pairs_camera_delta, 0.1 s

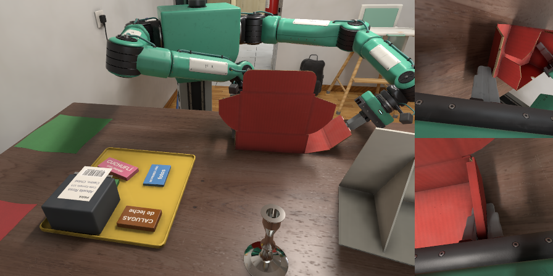R 100 -11 909, -6 100 5, -99 -6 13, 9. L 436 -29 852, -67 57 48, -73 -62 -28, 0. Base. Camera 504, -2 -84 -54

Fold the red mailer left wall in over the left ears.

R: position x=+0 y=+7 z=+3 rotation rx=-0.9 ry=+0.0 rz=+0.2 grip=-2 | L: position x=+0 y=+1 z=+0 rotation rx=+0.0 ry=-0.2 rz=+0.2 | base forward=+0 left=+0 turn_left=+0.0
